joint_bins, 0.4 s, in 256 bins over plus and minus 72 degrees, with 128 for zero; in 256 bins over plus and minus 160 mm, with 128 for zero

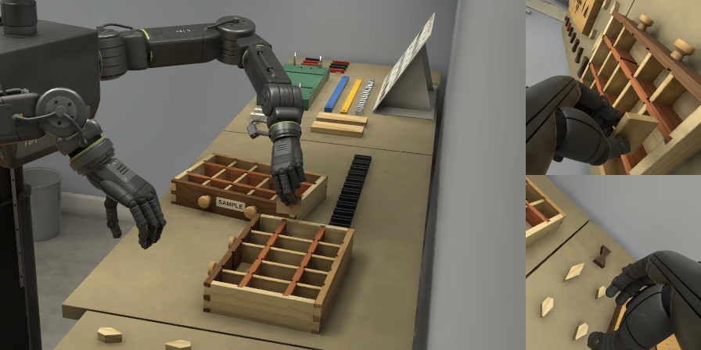R joints 104 68 -95 114 78 -64 34, 523 -254 217, 0 0 -100, 96 27 0, 39, tips 13 14 104, 18 65 106, 3 65 105, -10 65 103, -23 67 91. L joints 98 61 -108 106 96 -36 -40, 544 208 111, 34 9 -94, -28 96 -1, 3, tips 13 -32 105, 20 -48 105, 5 -48 105, -8 -34 48, -18 -34 44. Torso joints 729. Base. Camera 1162 -1037 720, -45 81 -38, 87 50 4

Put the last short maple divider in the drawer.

128 128 128 128 128 128 128 122 128 128 128 128 128 128 128 128 128 128 128 128 128 128 128 130 104 127 130 101 127 171 0 128 128 128 128 128 128 128 128 128 128 128 128 128 128 128 126 128 128 128
